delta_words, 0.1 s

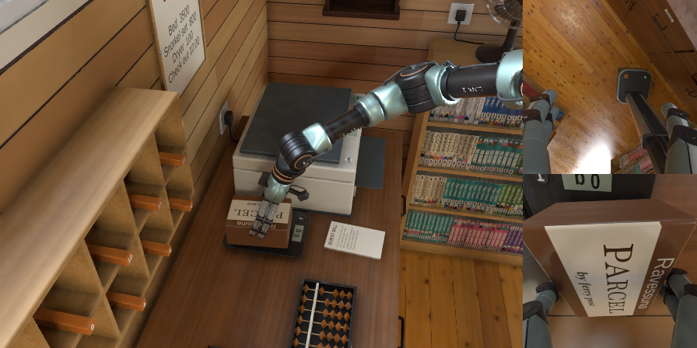R -31 922 927, -39 92 6, -13 0 -99, 114, tips 0 -67 146, 12 65 147, -12 64 147. L 585 563 143, 0 100 0, -53 0 85, 126, tips 0 75 145, 12 -74 147, -12 -74 147. Camera 1026, -2 65 76, 100 3 0

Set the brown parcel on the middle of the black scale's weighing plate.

R right 4 down 4 away 14 cw 5 tipleft 1 close 15t500533503i500474503m500471502 L right 1 tipaway 0
